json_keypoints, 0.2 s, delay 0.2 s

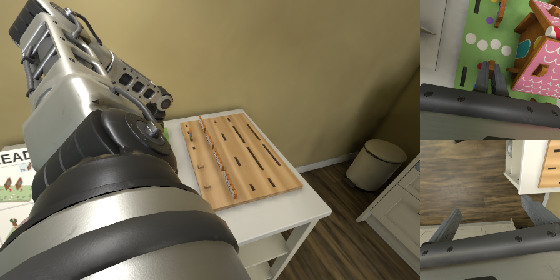R 401 46 347, 0 0 -100, 0 100 0, 110. L 74 635 73, -46 7 -88, 16 99 0, 7. Base. Head 64 39. Camera 77 77 519, 34 70 -63, 90 -44 0
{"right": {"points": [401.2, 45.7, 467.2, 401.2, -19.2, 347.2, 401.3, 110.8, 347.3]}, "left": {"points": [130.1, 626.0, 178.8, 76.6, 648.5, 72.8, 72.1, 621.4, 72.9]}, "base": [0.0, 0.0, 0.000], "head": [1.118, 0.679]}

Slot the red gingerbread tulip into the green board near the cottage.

{"right": {"points": [401.2, 45.6, 467.5, 401.1, -19.3, 347.5, 401.2, 110.7, 347.5]}, "left": {"points": [130.1, 626.1, 169.3, 76.0, 645.2, 63.4, 72.7, 625.0, 63.4]}, "base": [-0.1, 0.0, 0.000]}
